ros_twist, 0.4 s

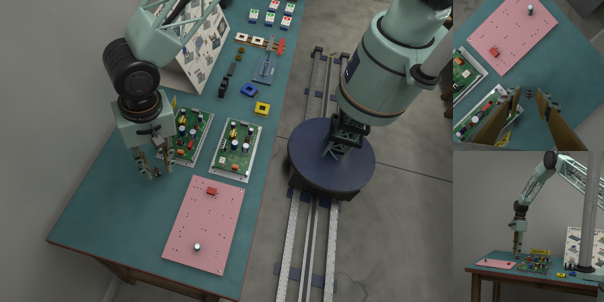R 664 694 57, -3 3 -100, 77 63 -1, 43. Base. Camera 418 1045 772, 9 -54 -84, -96 -28 7

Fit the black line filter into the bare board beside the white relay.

twist: {linear: {x: 0.009, y: 0.002, z: -0.009}, angular: {x: -0.06, y: -0.03, z: 0.04}}
gripper: {position: 0.043}
cmd_vel: {linear: {x: 0.000, y: 0.000}, angular: {z: 0.000}}
